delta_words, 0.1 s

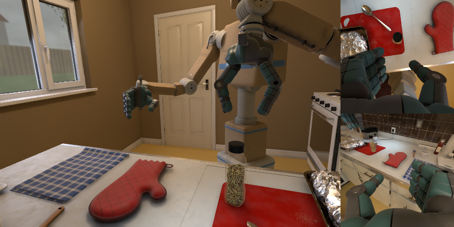R -157 177 954, 8 29 -95, -99 -8 -10, 79, tips 0 -54 180, 43 51 184, 14 51 184, -14 51 184, -43 51 184. L 199 106 538, -12 97 -20, -87 -1 49, 69, tips 0 48 180, 43 -46 184, 14 -46 184, -14 -46 184, -43 -46 184. Camera 1259, -1 22 98, 100 5 0

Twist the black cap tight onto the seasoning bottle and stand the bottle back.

R left 2 down 1 near 1 tipaway 0 open 1t500499500i500500500m500500500r500500500l500500500 L right 4 up 2 away 8 tipaway 1 open 1t500501500i500499500m500499500r500499500l500499500
